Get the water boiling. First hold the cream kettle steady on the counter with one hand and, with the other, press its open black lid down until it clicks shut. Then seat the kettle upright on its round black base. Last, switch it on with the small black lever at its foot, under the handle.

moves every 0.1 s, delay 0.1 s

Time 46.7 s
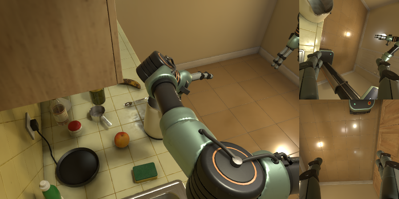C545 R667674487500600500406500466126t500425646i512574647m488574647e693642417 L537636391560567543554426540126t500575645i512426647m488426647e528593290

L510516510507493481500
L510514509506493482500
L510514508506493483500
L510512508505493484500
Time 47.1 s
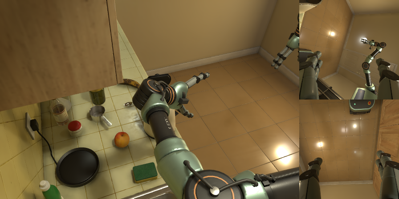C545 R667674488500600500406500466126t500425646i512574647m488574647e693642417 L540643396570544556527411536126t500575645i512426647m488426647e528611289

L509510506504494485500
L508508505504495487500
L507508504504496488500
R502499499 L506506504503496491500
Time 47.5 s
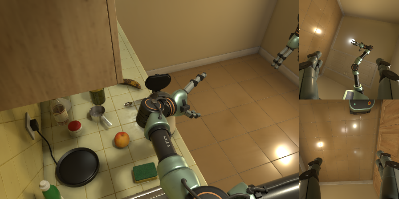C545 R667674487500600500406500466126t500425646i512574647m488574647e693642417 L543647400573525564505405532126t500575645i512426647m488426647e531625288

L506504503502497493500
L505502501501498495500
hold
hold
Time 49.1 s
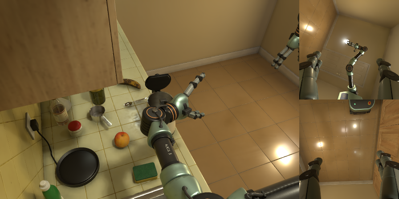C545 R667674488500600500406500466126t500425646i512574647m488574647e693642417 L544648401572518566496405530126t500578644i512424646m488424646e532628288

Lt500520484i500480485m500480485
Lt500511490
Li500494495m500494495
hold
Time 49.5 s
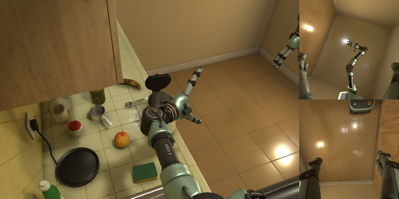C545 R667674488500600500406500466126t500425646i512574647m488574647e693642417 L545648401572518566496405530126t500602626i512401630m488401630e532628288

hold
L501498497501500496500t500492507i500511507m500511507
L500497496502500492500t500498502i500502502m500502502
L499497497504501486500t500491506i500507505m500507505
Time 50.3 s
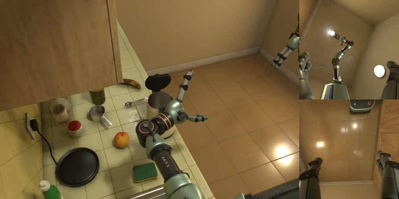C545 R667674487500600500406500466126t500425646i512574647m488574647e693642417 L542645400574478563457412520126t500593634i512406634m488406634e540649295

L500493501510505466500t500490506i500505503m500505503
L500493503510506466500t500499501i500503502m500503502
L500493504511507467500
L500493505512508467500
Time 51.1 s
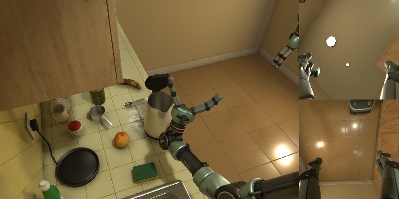C545 R667674488500600500406500466126t500425646i512574647m488574647e693642417 L539639403529410532405476519126t500591635i512410636m488410636e563672318

L499496511517511470500
L501496513518511472500
L501496514519512472500
L502496516520512473500
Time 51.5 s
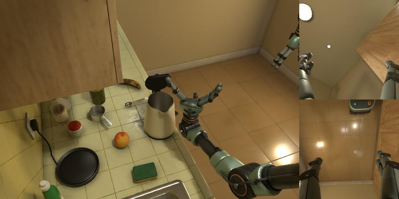C545 R667674488500600500406500466126t500425646i512574647m488574647e693642417 L538638408489401504407512534126t500591635i512410636m488410636e577676334

L502496518521511475500
L503495520522512474500
L503496522522512475500
L503496524523512475500
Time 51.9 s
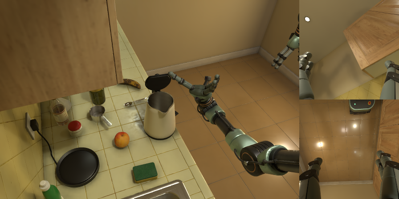C545 R668674488500600500406500466126t500425646i512574647m488574647e693642417 L537637418447418478426532560126t500591635i512410636m488410636e593669356

L503496525524512475500
L504498527524512475500
L504499528524512475500
L503500529524511475500
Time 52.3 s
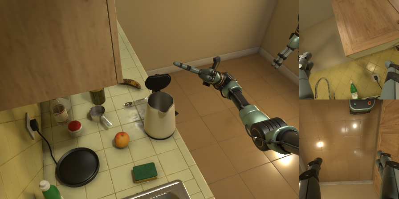C545 R668674488500600500406500466126t500425646i512574647m488574647e693642417 L538637430418454467451529582126t500591635i512410636m488410636e601657370

L503501528523511477500
L503501525521510480500
L502502520517508483500
L501502513512505487500
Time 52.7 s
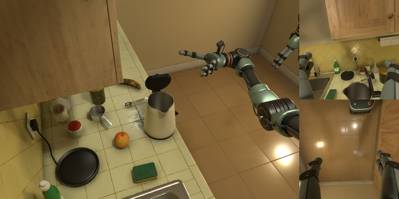C545 R668674488500600500406500466126t500425646i512574647m488574647e693642417 L539639440406487470468515594126t500591635i512410636m488410636e604647378

L501501508508504491500
L501500503
R500499498
L500498498
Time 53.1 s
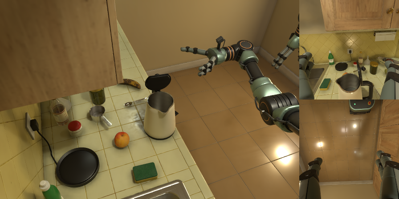C545 R668674488500600500406500466126t500425646i512574647m488574647e693642417 L540640445404500474474510596126t500591635i512410636m488410636e605643380

hold
hold
R500501498 L499502497
R500506498e500505501 L500506497e498503502
R500512498e499511502 L500512498e498510502
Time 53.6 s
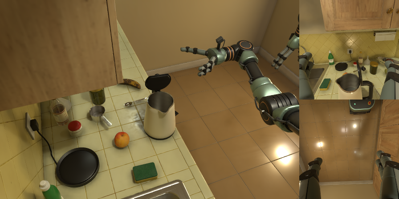C545 R668675488500600500406500466126t500425646i512574647m488574647e693642416 L540641444404500474474510596126t500591635i512410636m488410636e605643380

R500517499e499516502 L500516498e498515502
R500519499e500517502 L500520498e498516502
R500523499e500519500 L500524498e498516502
R500523498e500520500 L500523498e498516502
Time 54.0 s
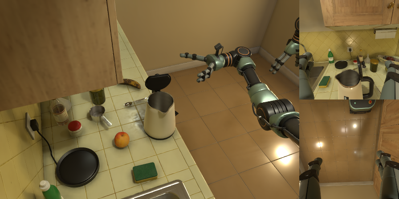C545 R668685488500600500406500466126t500425646i512574647m488574647e693652416 L540651445404500474474510596126t500591635i512410636m488410636e605652380

R501522498e500520501 L500521497e498517502
R500521498e500519501 L500520497e498518502
R500521498e500519501 L500521497e498518502
R500519498e499518501 L500519498e498517502
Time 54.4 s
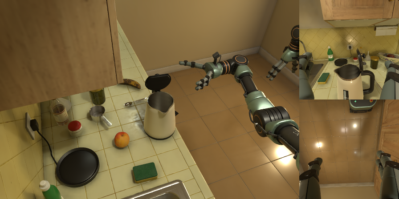C545 R668695488500600500406500466126t500425646i512574647m488574647e693662416 L540661444404500474474510596126t500591635i512410636m488410636e605662380

R500518498e500517502 L500519498e498516502
R500518498e500517502 L500518498e498516502
R500519498e500518501 L500519498e498517502
R500520499e500519501 L500520498e498518502
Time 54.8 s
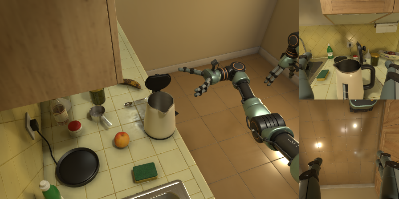C545 R668703488500600500406500466126t500425646i512574647m488574647e693670416 L540670445404500474474510596126t500591635i512410636m488410636e605670380

R500521499e500519502 L500521498e499519502
R501520499e500519501 L500520498e499519502
R501520498e500519501 L500519497e499519502
R500518498e500518501 L501518497e499517502
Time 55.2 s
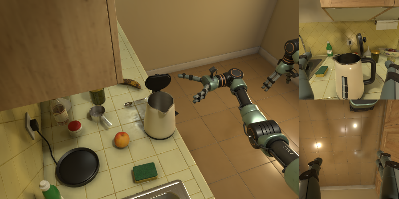C545 R668713488500600500406500466126t500425646i512574647m488574647e693680416 L539679444404500474474510596126t500591635i512410636m488410636e605680380

R500519498e499518501 L501520498e499516502
R500519498e500518501 L500520498e498517502
R500520499e500519501 L500520498e498518502
R500521499e500519501 L500520498e498518502
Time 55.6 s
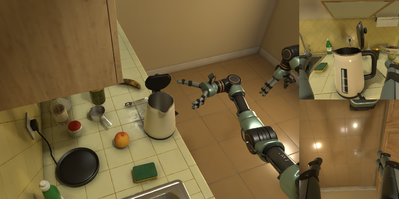C545 R668722488500600500406500466126t500425646i512574647m488574647e693689416 L540688444404500474474510596126t500591635i512410636m488410636e605689380

R500520499e500519501 L500519498e499518502
R500515498e499517502 L500515498e499517502
R500510498e499513502 L500510497e499515502
R500504499e499506502 L500505498e499506501
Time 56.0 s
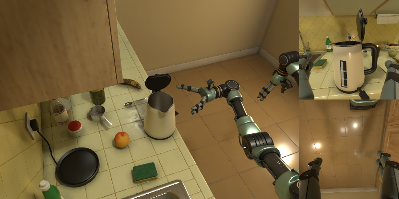C545 R668729487500600500406500466126t500425646i512574647m488574647e693697417 L540695444404500474474510596126t500591635i512410636m488410636e605698380

L500501498
L500499498501500500500
hold
hold
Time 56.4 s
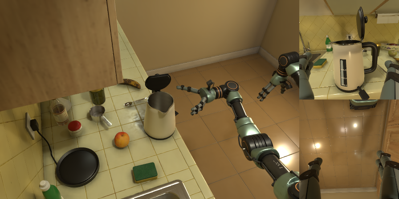C545 R668729488500600500406500466126t500425646i512574647m488574647e693697417 L540696444404500474474509596126t500591635i512410636m488410636e605698380

L493500495t500494504i500505503m500505503
L485500492i500505504m500505504
L474500488500499500500i500505504m500505504
L466499485t500494503i500504502m500504502
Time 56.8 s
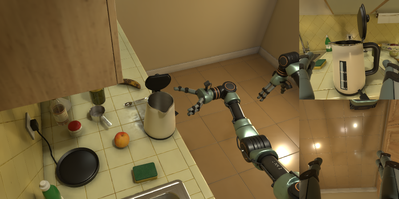C545 R668730488500600500406500466126t500425646i512574647m488574647e693697417 L534696442404500473473509596126t500586639i512414640m488414640e602701379

L465499485t500499500i500502501m500502501
L469500488
L472499489t500502499
L476499491t500501500
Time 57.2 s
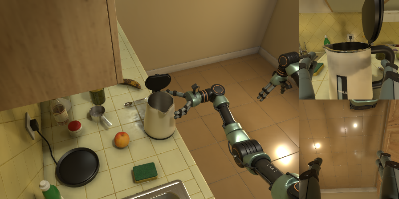C545 R668730488500600500406500466126t500425646i512574647m488574647e693697417 L519696437404500473473509596126t500585639i512416641m488416641e594704376

L482499493
L488499495
L494499497
hold
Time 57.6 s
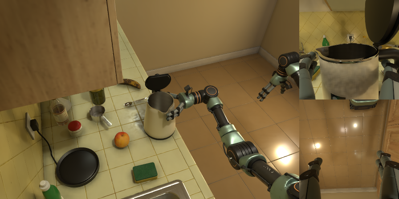C545 R668730488500600500406500466126t500425646i512574647m488574647e693697417 L513696436404500473473509596126t500585639i512416641m488416641e591704375

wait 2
L501499498
Lt500496502i500503502m500503502
Lt500495503i500504503m500504503
Li500504503m500504503
Lt500497502i500505503m500505503
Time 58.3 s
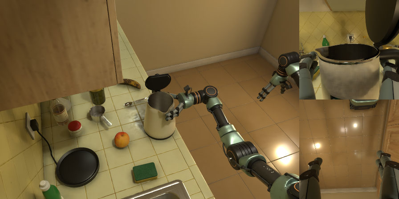C545 R668730488500600500406500466126t500425646i512574647m488574647e693697417 L513696436404500473473509596126t500582641i512418642m488418642e591705375

Lt500498502i500506503m500506503
Lt500497502i500506503m500506503
Lt500496502i500505502m500505502
Lt500496502i500504501m500504501
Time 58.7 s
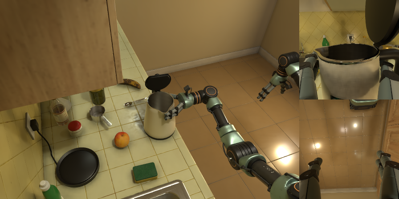C545 R668730488500600500406500466126t500425646i512574647m488574647e693697417 L513696436404500473473509596126t500579644i512425646m488425646e591705375

Lt500496502i500505501m500505501
Lt500496501i500506500m500506500
Lt500495500i500505500m500505500
Lt500496500i500504500m500504500
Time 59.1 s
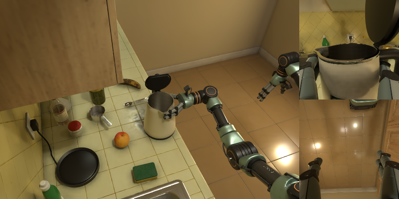C545 R668730488500600500406500466126t500425646i512574647m488574647e693697417 L513696436404500473473509596126t500575646i512430647m488430647e591705375

Lt500495500i500500499m500499500
Li500499500m500499500
Lt500488503i500509502m500510502
Lt500477505i500521504m500520503
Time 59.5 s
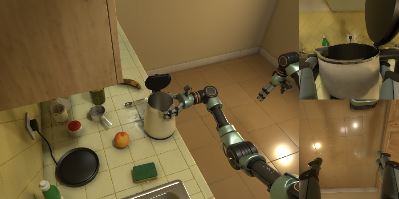C545 R667730488500600500406500466126t500425646i512574647m488574647e693697417 L513696436404500473473509596122t500571645i512431646m488431646e591705375

R501499498 Lt500466505i500528504m500528504
hold
Lt500465504i500527503m500527503
Lt500465503
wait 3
L499498498
hold
L498498497
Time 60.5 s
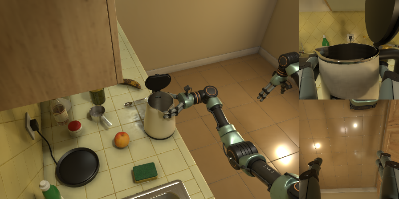C545 R668730488500600500406500466126t500425646i512574647m488574647e693698417 L513696436404500473473509596118t500569646i512434647m488434647e591705375

hold
hold
L499498498500499500500
R498497498499501501500 L499497498
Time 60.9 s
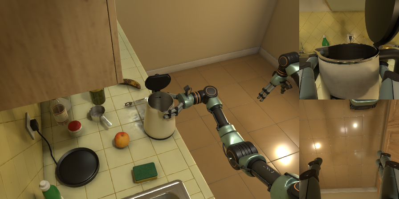C545 R668730488500600500406500466126t500425646i512574647m488574647e693698417 L513696436404500473473509596118t500569646i512434647m488434647e591704375

R494495498498503503500 L499495498
R488491498496506506500 L500491498500501500500
R481487497493509509500 L502487499500504500500
R474481495491513512500 L505484501500508501500
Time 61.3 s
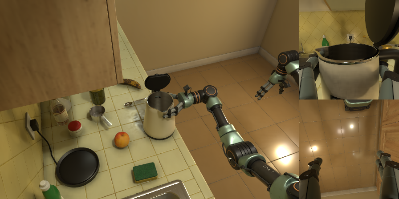C545 R662727487492599494404491474126t500425646i512574647m488574647e693693419 L513695436403501475475510596118t500569646i512434647m488434647e591706374

R469476493488516515500 L509483503501512501500
R466474492487518517500 L512485504501516501500
R464473492486519518500 L514489506500521501500
R462473491485519518500 L515493507500523501500
